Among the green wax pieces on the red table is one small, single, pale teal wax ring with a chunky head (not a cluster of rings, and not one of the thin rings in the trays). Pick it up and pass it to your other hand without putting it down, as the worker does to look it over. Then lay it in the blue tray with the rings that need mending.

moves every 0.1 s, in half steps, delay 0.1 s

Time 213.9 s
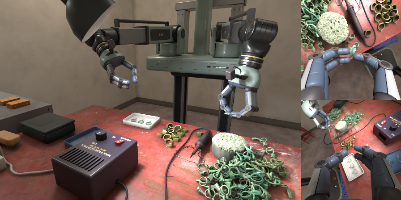C518 R481532401560560446423524441016t500483645i512516647m488516647e459495454 L556553376470595491457495590005t500513629i512489630m488492630e581494406

L423486516486520538500
L415490519486520538500
L404494520486520538500
R502500500 L394498523486520538500
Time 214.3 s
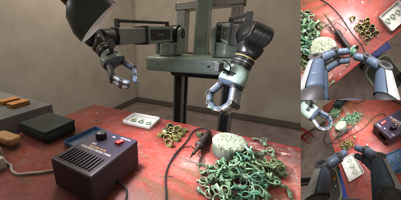C518 R481532401560560446423524441016t500483645i512516647m488516647e459495454 L542551378448585488469495595005t500513629i512489630m488492630e579498411

R507506493 L384500524486518536500
R515514486 L380504524487516533500
R522522480 L380506524491514527500
R526526477 L382510524492512523500
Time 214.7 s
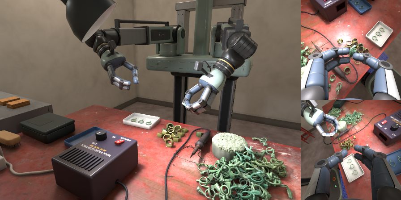C518 R483534399560560447423524441016t500483645i512516647m488516647e461496452 L521551382431571488481498598005t500513629i512489630m488492630e570505413

R528528475 L394510523494510519500
R528528477 L410510519495506515500
R524524479 L437506515497504508500
R518518484 L459504510496502504500
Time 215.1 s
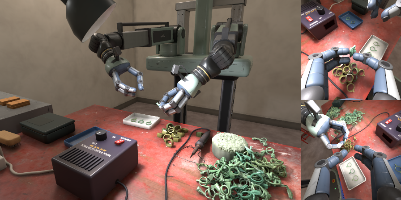C518 R487538396560560447423524441016t500483645i512516647m488516647e464500449 L505553386424564490486499599005t500513629i512489630m488492630e561509414

R513512489 L477500506
R509508493 L486500503
R506504495 L492498501500500502500
hold
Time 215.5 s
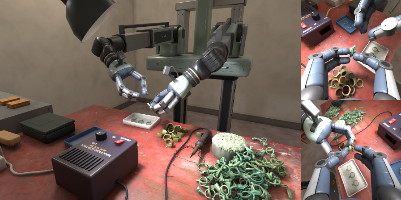C518 R490541393560560446423524441016t500483645i512516647m488516647e466502447 L499553387422562489487501599005t500513629i512489630m488492630e557510415

R502500498 L498498500
hold
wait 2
R508504495502502500500
R513512489
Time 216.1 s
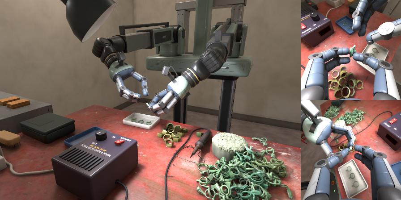C518 R490542393560560446423524441016t500483645i512516647m488516647e467503447 L498553387422562489487500599005t500513629i512489630m488492630e557511415

R520518482504502500500
R522520480
R520520480502502500500
R516518484
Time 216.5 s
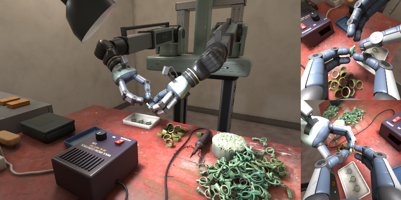C518 R493545390559561447422526442016t500483645i512516647m488516647e469505444 L498553387422562489487500599005t500513629i512489630m488492630e557511415

R513514489
R511508491
R508504495
hold
